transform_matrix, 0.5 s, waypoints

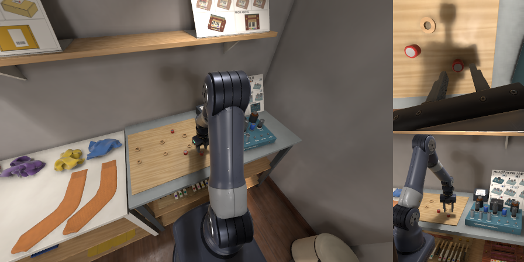R 455 -90 912, 0 0 -100, 21 -98 0, 44. Base. Camera 16 123 1567, 65 -26 -72, -37 -93 0
matrix: 0.977 0.211 0.004 0.455 0.211 -0.977 0.003 -0.090 0.004 -0.002 -1.000 0.912; gripper: 0.044
base: 0.000 0.000 0.000

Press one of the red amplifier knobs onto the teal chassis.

matrix: 0.977 0.211 0.003 0.455 0.211 -0.977 0.003 -0.089 0.004 -0.002 -1.000 0.876
